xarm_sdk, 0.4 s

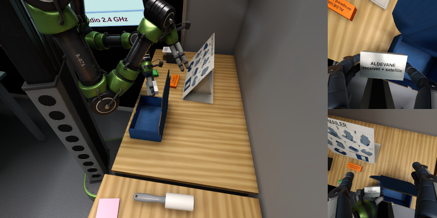R 438 -59 332, 42 0 -91, 0 -100 0, 126, tips 0 -75 146, 12 74 147, -12 74 147. L 320 18 119, 17 -6 -98, 0 -100 6, 89, tips 0 55 145, 12 -52 147, -12 -52 146. Base. Camera 254 -725 750, 12 67 -73, 99 -17 0
right.set_servo_cartesian([438.4, -59.4, 331.7, 180.0, -25.1, 0.0])
right.set_gripper_position(850)
right.move_thumb(0.0, -74.7, 145.7)
right.move_index(11.5, 74.0, 146.8)
right.move_middle(-11.5, 73.8, 146.8)
left.set_servo_cartesian([319.8, 18.5, 119.5, 176.2, -9.9, 0.5])
left.set_gripper_position(603)
left.move_thumb(0.0, 54.7, 145.1)
left.move_index(11.5, -51.8, 146.5)
left.move_middle(-11.5, -51.9, 146.4)
base.move(0.0, 0.0, 0.0)

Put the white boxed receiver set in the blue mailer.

right.set_servo_cartesian([438.7, -59.5, 331.6, 180.0, -25.0, 0.0])
right.move_thumb(0.0, -74.9, 145.6)
right.move_index(11.5, 74.2, 147.1)
right.move_middle(-11.5, 74.1, 147.2)
left.set_servo_cartesian([275.1, -83.3, 118.8, 179.4, -10.1, -15.8])
left.set_gripper_position(503)
left.move_thumb(0.0, 45.1, 145.6)
left.move_index(11.5, -43.7, 146.7)
left.move_middle(-11.5, -43.7, 146.5)
base.move(-0.2, -0.1, 0.0)
